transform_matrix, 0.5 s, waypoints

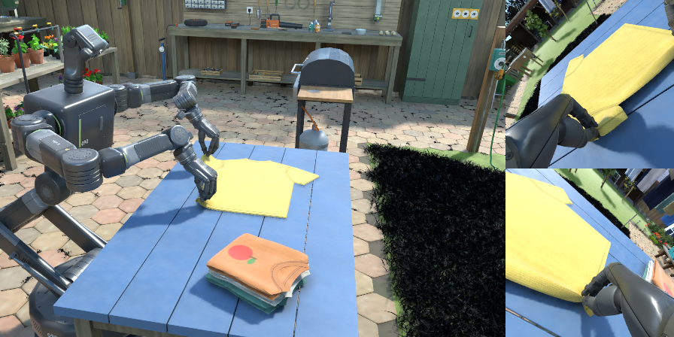R 578 -50 35, -7 -1 -100, 99 14 -7, 0, tips 14 41 124, 22 51 126, 5 51 126, -13 47 122, -27 49 109. L 463 229 63, -7 -1 -100, -99 -14 7, 0, tips 15 -40 125, 22 -50 126, 6 -51 125, -12 -47 122, -27 -49 110. Base. Camera 1117 -1185 708, -28 86 -42, 95 32 2
right matrix: -0.143 0.987 -0.069 0.578 0.990 0.143 -0.009 -0.050 0.000 -0.069 -0.998 0.035; gripper: 0.000; thumb: 0.014 0.041 0.124; index: 0.022 0.051 0.126; middle: 0.005 0.051 0.126; ring: -0.013 0.047 0.122; little: -0.027 0.049 0.109
left matrix: 0.141 -0.988 -0.068 0.463 -0.990 -0.140 -0.015 0.229 0.005 0.069 -0.998 0.063; gripper: 0.000; thumb: 0.015 -0.040 0.125; index: 0.022 -0.050 0.126; middle: 0.006 -0.051 0.125; ring: -0.012 -0.047 0.122; little: -0.027 -0.049 0.110
base: 0.000 0.000 0.000

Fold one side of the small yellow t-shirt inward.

right matrix: -0.143 0.987 -0.073 0.578 0.990 0.143 -0.010 -0.049 0.001 -0.073 -0.997 0.037; thumb: 0.021 0.082 0.099; index: 0.018 0.026 0.112; middle: 0.005 0.038 0.119; ring: -0.013 0.048 0.122; little: -0.028 0.050 0.109
left matrix: 0.141 -0.988 -0.071 0.467 -0.990 -0.140 -0.014 0.230 0.004 0.072 -0.997 0.068; thumb: 0.021 -0.083 0.099; index: 0.018 -0.025 0.112; middle: 0.005 -0.038 0.118; little: -0.027 -0.050 0.109
